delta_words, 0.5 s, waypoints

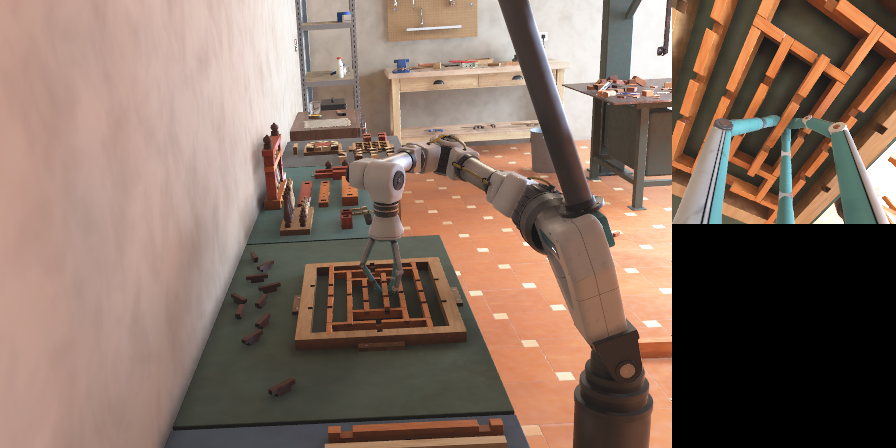R 85 683 1617, -3 100 1, 100 3 -1, 6, tips 0 -13 199, 4 6 197, -4 6 197. Base. Camera 710, -2 29 96, 100 6 0

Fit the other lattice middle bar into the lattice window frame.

R left 1 down 2 near 1 open 14t500524491i480485489m521484488 B500500500
